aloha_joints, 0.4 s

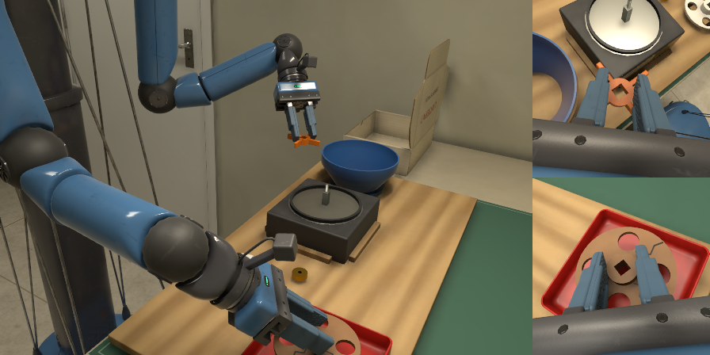R joints 4 18 76 39 -58 126, 682 -139 94, 61 50 -62, 64 -77 0, 32. L joints 44 -11 125 49 -103 111, 401 293 166, 55 -50 -67, -67 -75 0, 29. Torso joints 767. Base. Camera 882 -565 557, -50 74 -46, 82 57 2
[0.761, -0.189, 2.186, 0.864, -1.797, 1.946, 0.30, 0.074, 0.315, 1.324, 0.689, -1.018, 2.196, 0.34, 0.767, 0.000, 0.000, 0.000]

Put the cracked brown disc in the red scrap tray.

[0.761, -0.188, 2.186, 0.864, -1.796, 1.946, 0.00, 0.071, 0.315, 1.297, 0.697, -0.993, 2.183, 0.00, 0.767, 0.000, 0.000, 0.000]
